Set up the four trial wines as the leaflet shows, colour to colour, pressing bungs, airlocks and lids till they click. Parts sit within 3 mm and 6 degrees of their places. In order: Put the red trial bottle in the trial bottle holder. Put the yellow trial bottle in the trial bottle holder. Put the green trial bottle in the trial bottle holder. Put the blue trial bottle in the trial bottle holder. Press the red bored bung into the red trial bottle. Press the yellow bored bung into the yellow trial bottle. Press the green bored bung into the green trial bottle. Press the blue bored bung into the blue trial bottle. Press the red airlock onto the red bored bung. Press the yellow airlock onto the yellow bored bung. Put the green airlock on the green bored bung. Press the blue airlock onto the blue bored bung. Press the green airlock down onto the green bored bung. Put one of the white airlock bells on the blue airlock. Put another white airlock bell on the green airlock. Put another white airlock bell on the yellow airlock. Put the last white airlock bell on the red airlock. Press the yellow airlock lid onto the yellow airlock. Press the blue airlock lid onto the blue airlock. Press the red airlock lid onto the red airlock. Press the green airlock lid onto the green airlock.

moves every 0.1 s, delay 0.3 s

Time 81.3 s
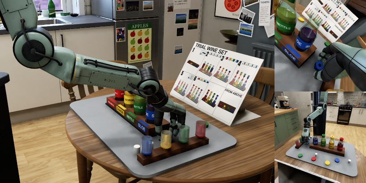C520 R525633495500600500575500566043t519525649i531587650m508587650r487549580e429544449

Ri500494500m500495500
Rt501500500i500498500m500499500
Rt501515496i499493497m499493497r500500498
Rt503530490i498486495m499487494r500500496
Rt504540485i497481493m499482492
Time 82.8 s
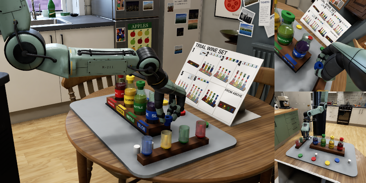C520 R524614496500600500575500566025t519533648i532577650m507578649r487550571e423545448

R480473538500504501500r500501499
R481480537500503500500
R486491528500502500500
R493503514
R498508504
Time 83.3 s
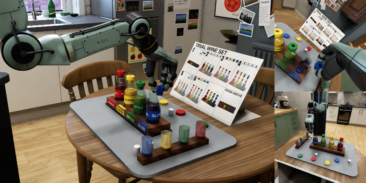C520 R515590513500600500579500561025t519533648i532577650m507578649r487551568e419545450

hold
hold
hold
hold
R500504501
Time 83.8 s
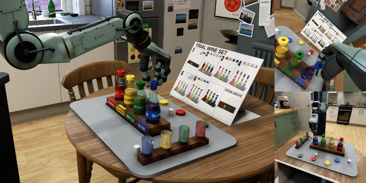C520 R513591518500600500580500560025t519533648i532577650m507578649r487552568e419545451

R500509502
R500510502
R500509501500501500500
R499509500
R499510500
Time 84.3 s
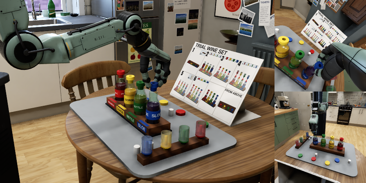C520 R513593519500600500580500560025t519533648i532577650m507578649r487552568e419545451

R500510500
R500510500
R499508500
hold
hold
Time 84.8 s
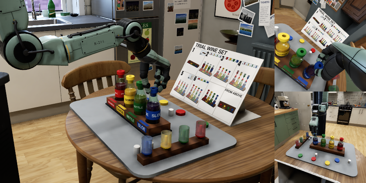C520 R513598519500600500581500559025t519533648i532577650m507578649r487552568e419545451

R499502500
R499498500
R499498500
R500498500
hold
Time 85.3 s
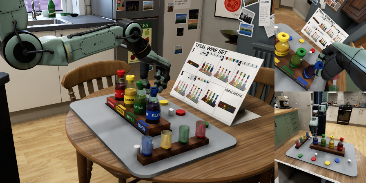C520 R513598519500600500581500559025t519533648i531577650m507578649r487552568e419545450

R500498500
Rt505529490i497484495m500486495
R500499500t502510498i499495499m500495499
R500500500t500499500i500501500m500500499
Rm500500499
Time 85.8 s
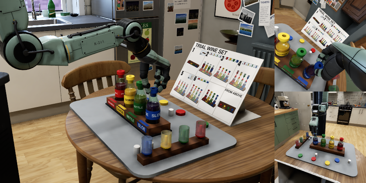C520 R512598519500600500581500559025t519533648i532577650m507578649r487552568e419545450

Rm500501500
R500496500t500500499i500501500m500501500
R500491500t500498500i500503500m500503500
R500488500t500495500i500508500m500507500r500499503
R501486499t500491500i499510500m500510500r500499506
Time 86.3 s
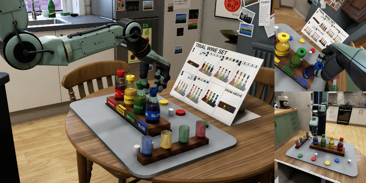C520 R512598519500600500581500559030t519530648i532579650m507579650r487552568e419545450

R511484493500504500500i499509500r500499506
R522485485500508500500t501495500r500499507
R534496477500512500500t501499500m501502500r500499506
R541510472500515501500r500498505
R543518470499516500500
